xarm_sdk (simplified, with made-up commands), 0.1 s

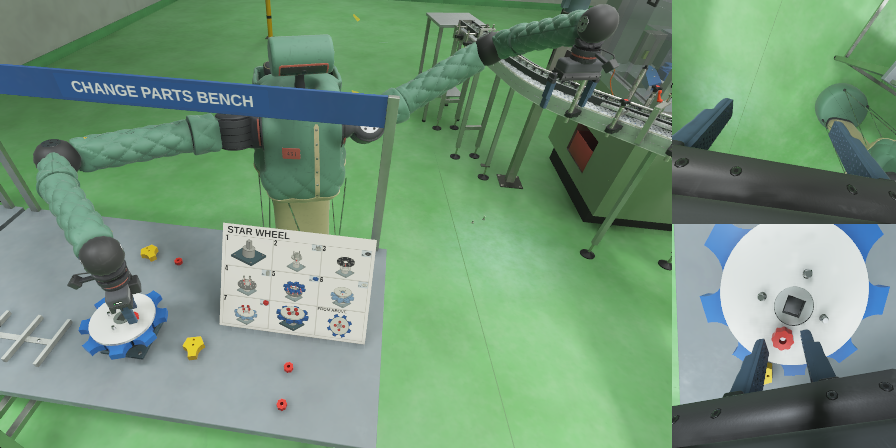R 723 -488 125, 0 0 -100, -97 -26 0, 38. L 419 738 514, 0 0 -100, 0 -100 0, 110. Base. Camera 1390 -73 970, -74 12 -66, 14 99 3
right.set_servo_cartesian([723.0, -487.5, 125.3, 180.0, -0.1, -75.1])
right.set_gripper_position(292)
left.set_servo_cartesian([418.8, 737.9, 514.3, 179.9, 0.1, 0.0])
left.set_gripper_position(850)
base.move(0.0, 0.0, 0.0)

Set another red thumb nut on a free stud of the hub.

right.set_servo_cartesian([690.7, -482.6, 133.3, 179.9, -0.1, -67.4])
left.set_servo_cartesian([418.7, 738.5, 513.9, 179.9, 0.0, 0.0])
